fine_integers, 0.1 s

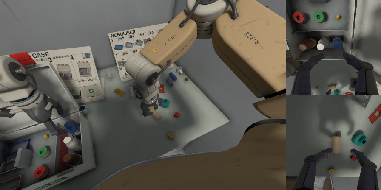R 323 -178 68, 6 -20 -98, 27 -94 21, 49, tips 0 -10 146, 0 56 147. L 357 179 173, 0 0 -100, 100 0 0, 49, tips 0 33 146, 0 -32 146. Base. Camera 88 -28 565, 56 -23 -79, -38 -92 0
32316,-17792,6840,29047,4022,482,4933,0,-1010,14626,0,5583,14673,35658,17881,17261,22153,22252,23,4910,0,3324,14572,0,-3246,14614,0,0,0

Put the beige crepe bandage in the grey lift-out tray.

32340,-17723,6618,29048,4024,479,4572,0,-660,14500,0,5597,14702,35647,17883,17267,22158,22259,34,4892,0,3301,14572,0,-3268,14615,1,-2,0
